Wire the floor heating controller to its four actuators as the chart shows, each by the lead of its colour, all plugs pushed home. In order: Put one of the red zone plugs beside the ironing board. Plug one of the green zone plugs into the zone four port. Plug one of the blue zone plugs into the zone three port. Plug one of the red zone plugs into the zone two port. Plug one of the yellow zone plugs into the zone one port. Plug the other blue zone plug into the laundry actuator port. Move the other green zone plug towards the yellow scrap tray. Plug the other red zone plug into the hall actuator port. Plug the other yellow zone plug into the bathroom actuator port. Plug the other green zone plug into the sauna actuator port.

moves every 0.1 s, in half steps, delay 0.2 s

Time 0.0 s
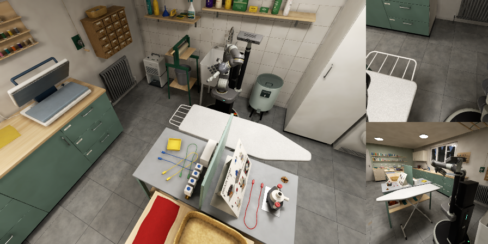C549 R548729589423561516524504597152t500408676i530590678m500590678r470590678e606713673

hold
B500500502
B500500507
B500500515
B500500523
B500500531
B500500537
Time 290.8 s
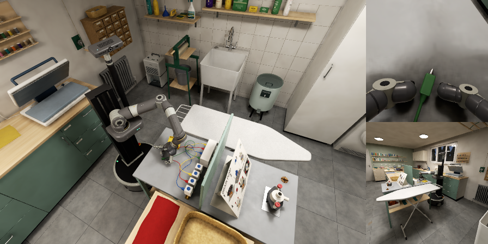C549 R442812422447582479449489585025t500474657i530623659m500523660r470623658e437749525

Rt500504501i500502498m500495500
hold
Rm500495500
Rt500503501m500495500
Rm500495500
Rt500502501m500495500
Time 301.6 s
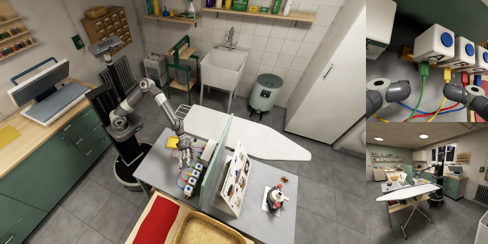C549 R497783402535570438464449422040t500468657i530622659m500531660r470622659e415696515

R449460514535498473500e397422428
R446458512531500473500e391432430
R444458512527500475500e386444438
R452462512519500481500e404460456
R466468511513500486500e429476475
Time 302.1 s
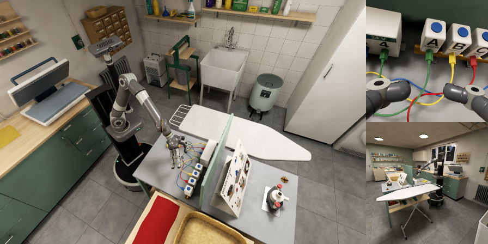C549 R485773407554575462457486411040t500468657i530622659m500531660r470622659e388673497

R484482509506500492500
hold
hold
hold
hold
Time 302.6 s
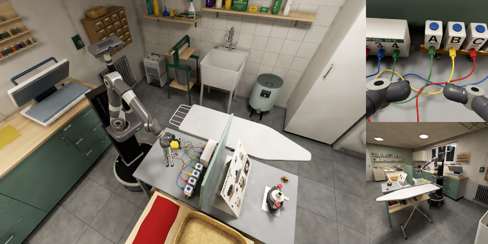C549 R477766409563572469456500410040t500468657i530622659m500531660r470622659e372667490

hold
hold
hold
hold
hold
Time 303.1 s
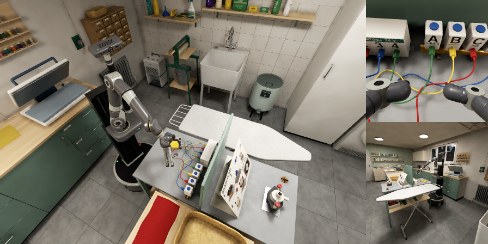C549 R477766409563572469456500410040t500468657i530622659m500531660r470622659e372667490

hold
hold
hold
hold
hold
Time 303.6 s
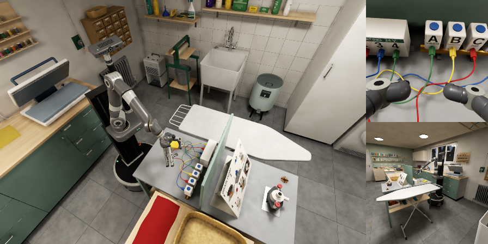C549 R477766409563572469456500410040t500468657i530622659m500531660r470622659e372667490

done
